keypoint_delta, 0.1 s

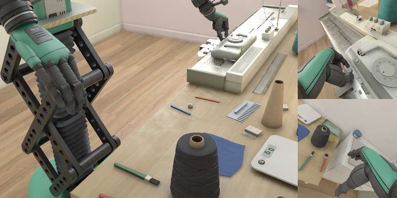R -179 298 548, 0 100 0, 79 0 -61, 96, tips 15 -12 123, 21 106 124, 4 106 125, -13 107 122, -28 104 102. L 322 511 1431, 19 97 -18, -68 0 -74, 9, tips 16 -30 124, 15 -65 126, 7 -43 70, -10 -40 63, -22 -40 55. Camera 586, -2 50 87, 100 4 0

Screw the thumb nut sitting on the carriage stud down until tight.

R500500500 L496499502497501497503501504t500500500i500500500m500499503r500500502l501500502
